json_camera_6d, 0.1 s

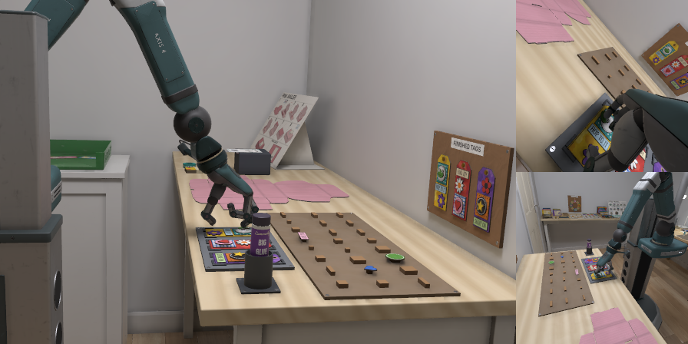R -64 115 1245, -16 98 13, 93 11 34, 36, tips 15 12 112, 15 82 113, 6 44 74. Base. Camera 343, 4 -98 -17
{"arm": {"position": [-0.064, 0.115, 1.245], "rotation": [-0.318, -0.174, 0.932, 0.934, 0.113, 0.340], "gripper": 0.036, "thumb": [0.015, 0.012, 0.112], "index": [0.015, 0.082, 0.113], "middle": [0.006, 0.044, 0.074]}, "base": [0.000, 0.000, 0.000]}

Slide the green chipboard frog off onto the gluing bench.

{"arm": {"position": [-0.066, 0.117, 1.254], "rotation": [-0.340, -0.173, 0.924, 0.925, 0.114, 0.362], "gripper": 0.036, "thumb": [0.014, 0.012, 0.112], "index": [0.015, 0.082, 0.113], "middle": [0.006, 0.044, 0.074]}, "base": [0.000, 0.000, 0.000]}
